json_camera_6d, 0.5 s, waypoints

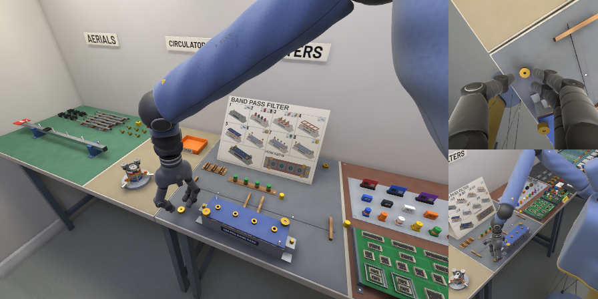R -150 180 665, -1 82 57, 83 -32 46, 31, tips 0 -27 177, 15 26 178, -15 26 178. Camera 577, 0 -82 -57
{"arm": {"position": [-0.150, 0.180, 0.665], "rotation": [-0.560, -0.477, 0.677, 0.828, -0.318, 0.462], "gripper": 0.031, "thumb": [0.000, -0.027, 0.177], "index": [0.015, 0.026, 0.178], "middle": [-0.015, 0.026, 0.178]}}

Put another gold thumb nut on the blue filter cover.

{"arm": {"position": [-0.151, 0.201, 0.684], "rotation": [-0.558, -0.477, 0.679, 0.830, -0.315, 0.460], "gripper": 0.030, "thumb": [0.000, -0.027, 0.177], "index": [0.015, 0.026, 0.178], "middle": [-0.015, 0.026, 0.178]}}
